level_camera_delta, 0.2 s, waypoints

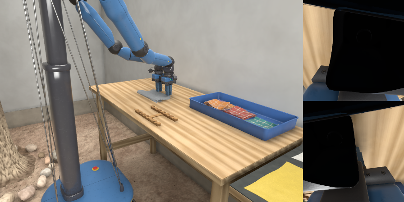R 128 457 1507, 4 100 3, 82 -5 57, 13. L 63 458 1598, 4 100 3, -84 4 -54, 13. Base. Camera 478, 0 32 95, 100 -1 0

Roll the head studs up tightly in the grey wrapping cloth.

R504498502502500497500 L505498503502500497500 B500500500
